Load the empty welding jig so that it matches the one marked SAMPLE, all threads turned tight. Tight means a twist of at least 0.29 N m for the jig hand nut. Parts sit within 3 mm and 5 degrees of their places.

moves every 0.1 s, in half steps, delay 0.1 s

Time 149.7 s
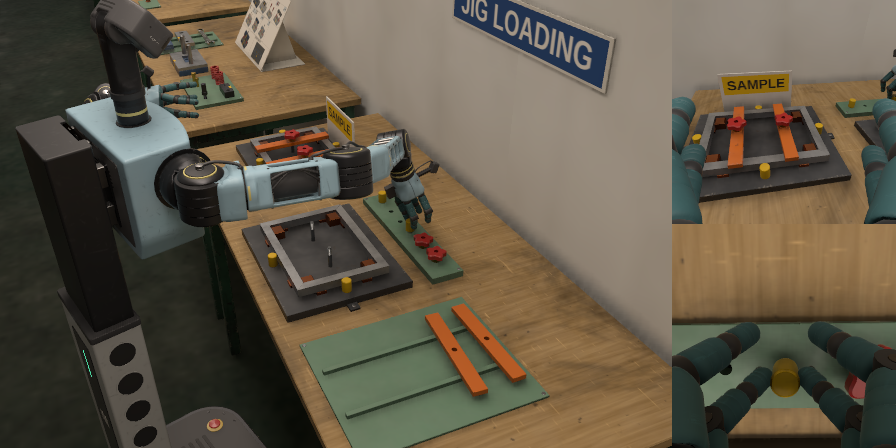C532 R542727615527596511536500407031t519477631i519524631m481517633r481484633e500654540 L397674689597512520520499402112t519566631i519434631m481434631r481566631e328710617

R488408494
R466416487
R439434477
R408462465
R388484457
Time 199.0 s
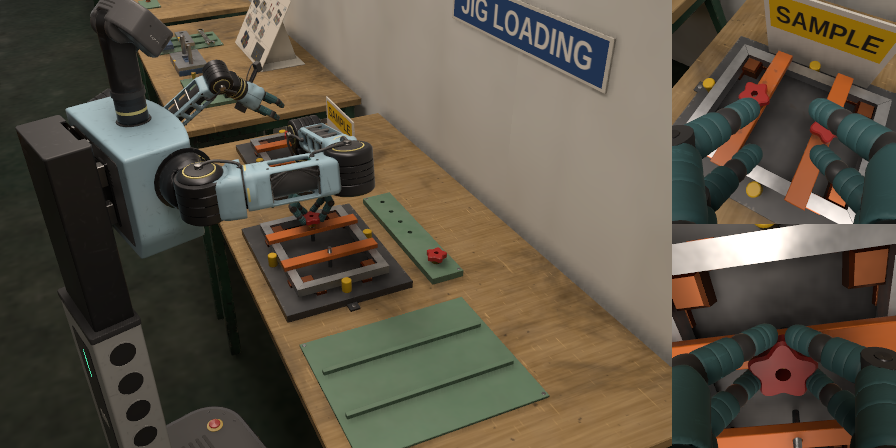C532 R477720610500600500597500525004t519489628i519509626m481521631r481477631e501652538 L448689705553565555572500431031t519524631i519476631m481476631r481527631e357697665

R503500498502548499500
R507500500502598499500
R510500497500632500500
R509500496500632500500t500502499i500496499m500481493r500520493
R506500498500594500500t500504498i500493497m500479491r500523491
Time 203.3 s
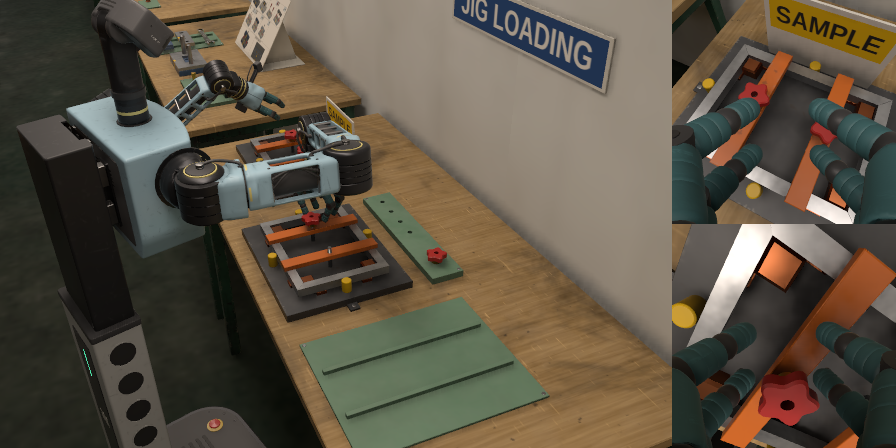C532 R481720615499600499581500442039t519474631i519529631m481529631r481471631e500653541 L448690705553565555572500431031t519524631i519476631m481476631r481527631e357697665

R447500413
R469500423e513492449
R505500459m500499500
R536498501i500498500
R558500547
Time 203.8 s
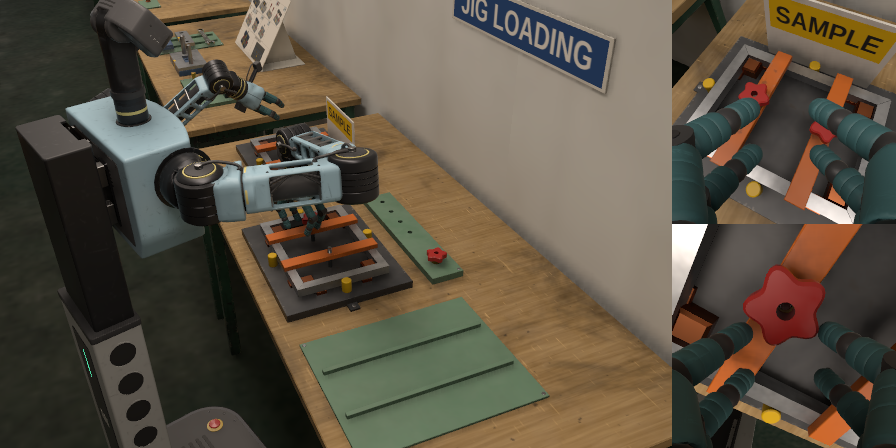C532 R472720600500600501581500442041t519472631i519530631m481530631r481470631e503651531 L448689704553564555572500431031t519524631i519476631m481476631r481527631e357697665

R564500575
R555500583t500506500
R529500571t500508499
R496500535t500502500
R464498494t500499500r500502500
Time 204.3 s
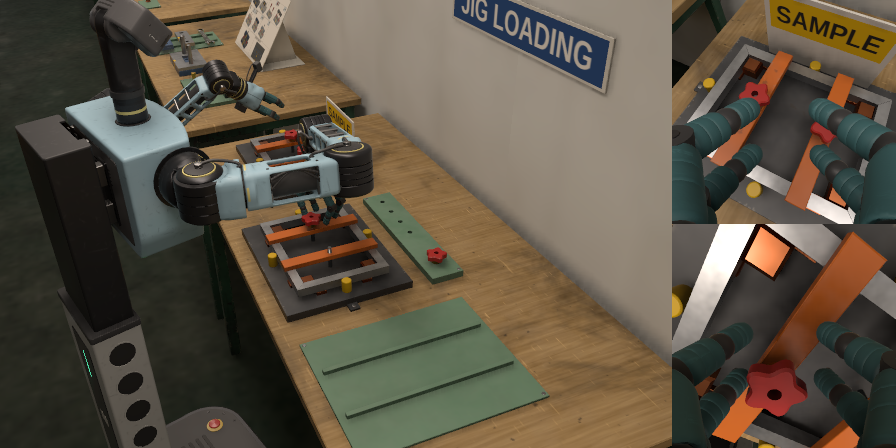C532 R483720613499600499581500442040t518473631i519529631m481530631r481468632e500652540 L448689705553565555572500431031t519524631i519476631m481476631r481527631e357697665

R439498450t500497500
R435498421t500498500
R447500413
R471498425
R504500460
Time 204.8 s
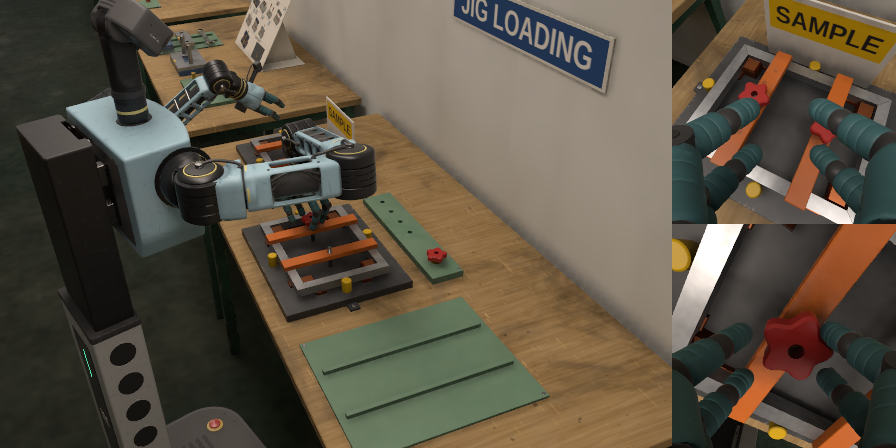C532 R473720605500600501581500442043t518472631i519532632m481531631r481470632e502652535 L448689705553565555572500431031t519524631i519476631m481476631r481527631e357697665

R534500500i500498500
R557500545
R564500575
R555500583t501506500
R530500572t501508499
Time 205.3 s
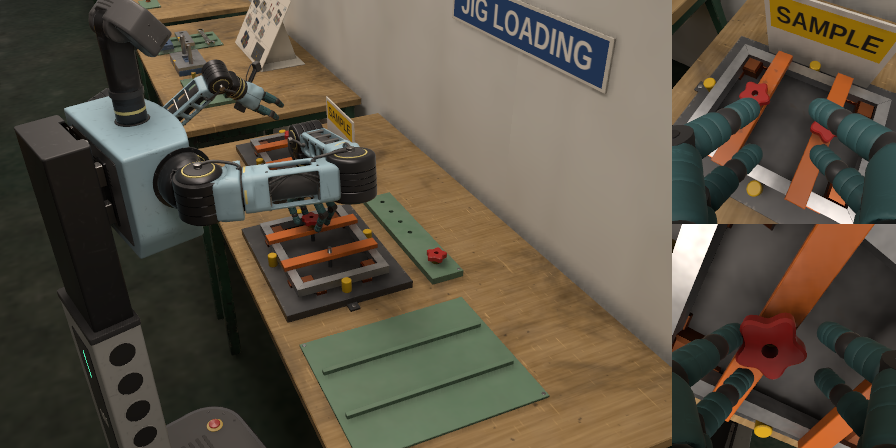C532 R479720606499600500582500442045t518469631i519530632m481530631r481470632e502653534 L448689705553564555572500431031t519524631i519476631m481476631r481527631e357697665

R496500535t500502500e490496537
R462498495t500499500r500501500
R441498449t500497500
R435496421t500498500
R448498411
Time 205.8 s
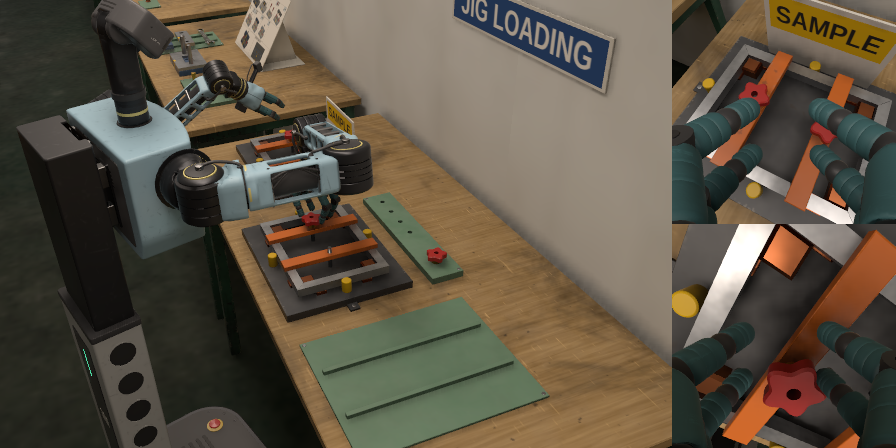C532 R478721612500600500581500442041t519473631i519530632m481532631r481469632e500652540 L448689705553565555572500431031t519524631i519476631m481476631r481527631e357698665

R469500423m500498499
R504500460
R536500501i500498500
R558500547
R564500575
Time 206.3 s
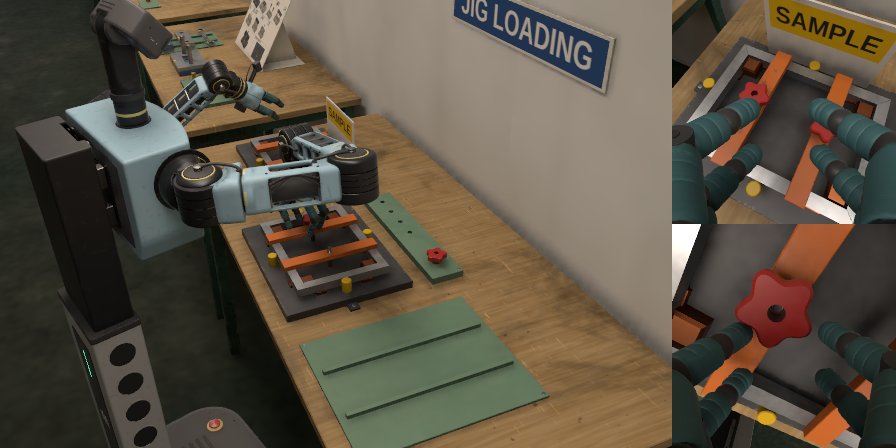C532 R474720600500600500581500442043t519471631i519530632m481531631r481469632e503652530 L448689704553564555572500431031t519524631i519476631m481476631r481527631e357698665

R552502583t500506499
R529500571t500508499
R496498535t500502500
R464498494t500499500
R439498450t500497500
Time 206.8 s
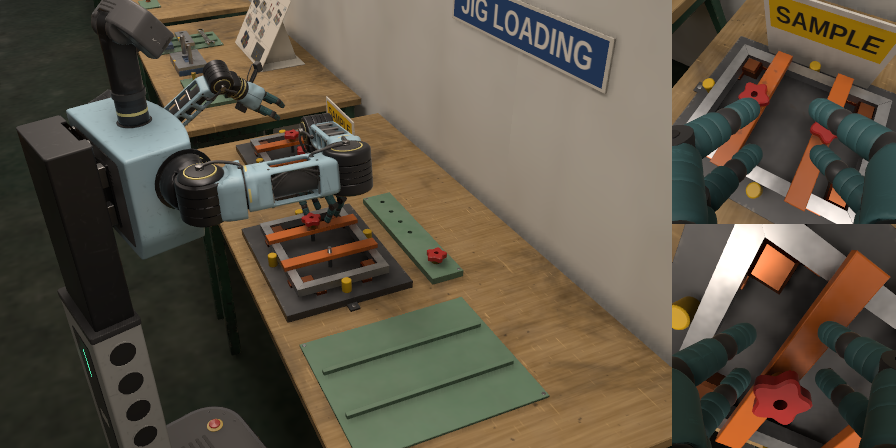C532 R483721615499600499581500442039t519475631i519530632m481531631r481468632e500653541 L448690705553565555572500431031t519524631i519476631m481476631r481527631e357698665

R434500419t500498500e513486453
R448500411e515488445
R471498425
R504500460
R536498501i500498500
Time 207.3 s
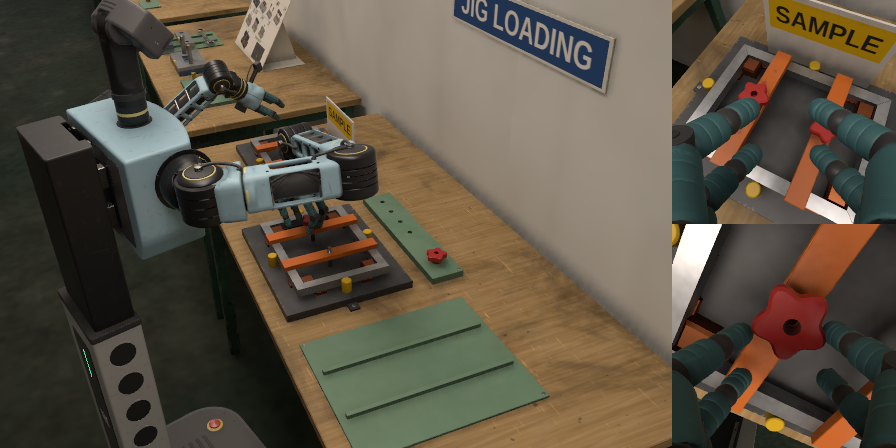C532 R472721601500600501581500442044t519472631i519532632m481531631r481468632e502651532 L448689705553565555572500431031t519524631i519476631m481476631r481527631e357698665

R560500546
R565500576
R554500585t501506500
R530500572t501508500
R493500535t500502500
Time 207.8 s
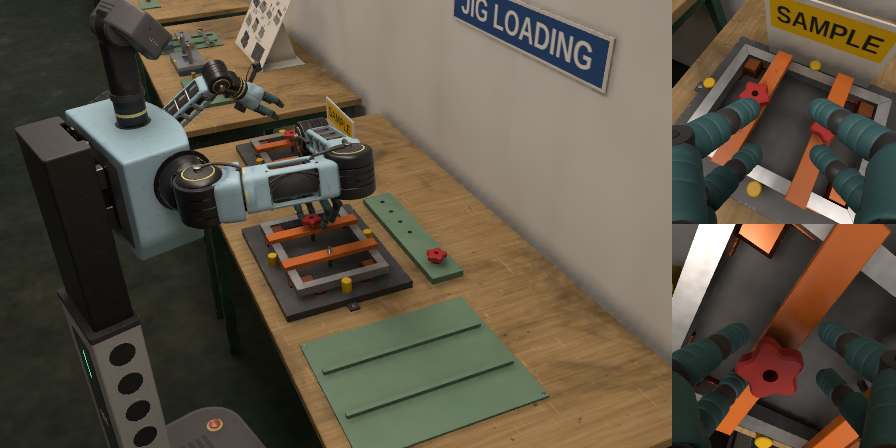C532 R482721610499600499582500442043t519471631i519531632m481531630r481466632e501652537 L448689705553564555572500431031t519524631i519476631m481476631r481527631e358698665

R464498494t500499500r500501500
R441498449t500497500
R435498421t500498500
R447500413
R471500425
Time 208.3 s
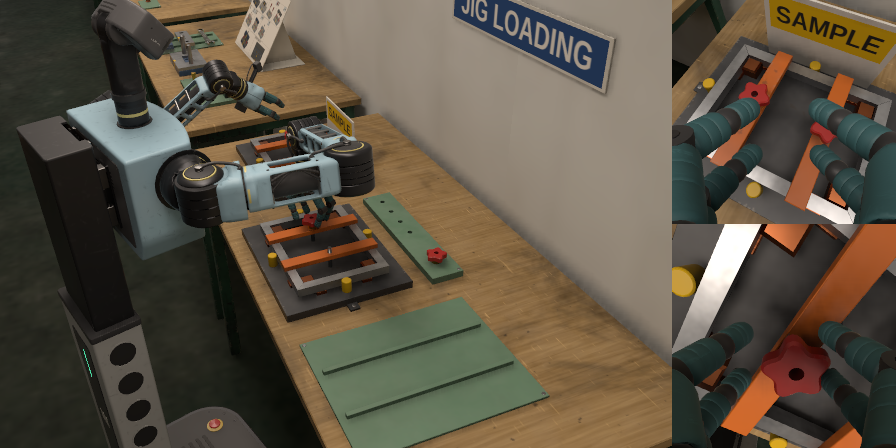C532 R475721609500600500581500442042t519472631i519531632m481533631r481468632e501652537 L448689705553565555572500431031t519524631i519476631m481476631r481527631e357698665

R505500459i500497500
R536500501i500498500
R558500547
R565500576e489502553
R555500583t500506499e482500564
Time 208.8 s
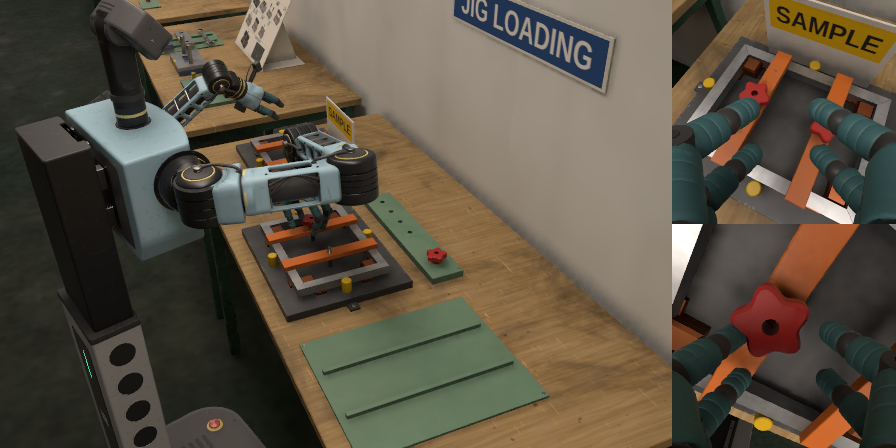C532 R476721602500600500582500442047t518468632i519531632m481531630r481468632e502652532 L448689704553564555572500431031t519524631i519476631m481476631r481527631e357698665

R529500571t500508499
R493500535t500502500
R465498496t500499500r500501500
R460498458t500497500
R468498439t500498500
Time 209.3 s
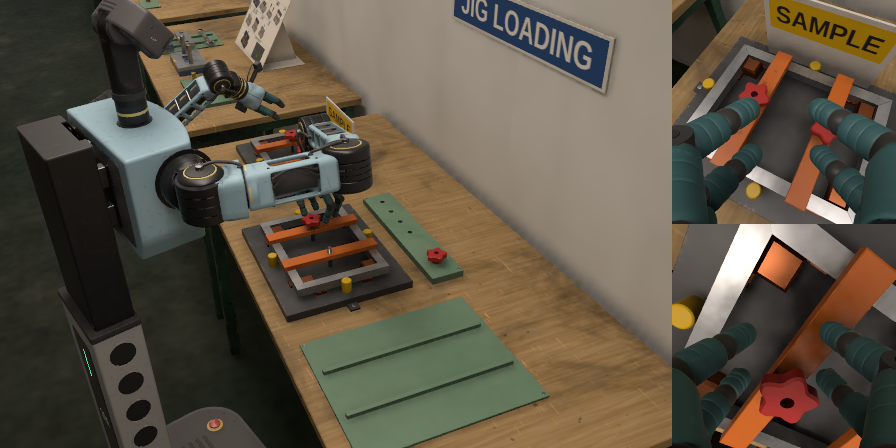C532 R481721615499600499581500442041t519474631i519531632m481531630r481467632e500652541 L448690705553565555572500431031t519524631i519476631m481476631r481527631e357698665

R483500448
hold
hold
hold
hold
